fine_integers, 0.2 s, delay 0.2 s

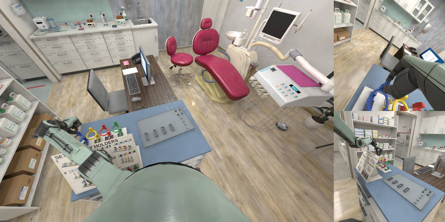R 510 647 172, 3 3 -100, 97 25 4, 1, tips 20 42 148, 22 70 150, 8 54 77, -14 52 68. Base. Camera 106 2 895, 64 2 -77, 3 -100 0
50985,64719,17182,19134,24850,731,85,1993,4183,14849,2185,6965,15020,830,5391,7654,-1352,5192,6783,0,0,0

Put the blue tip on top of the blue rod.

50977,64591,16212,19131,24844,709,41,2102,5237,14558,2342,5908,14690,827,5392,7641,-1349,5210,6762,1,-1,2
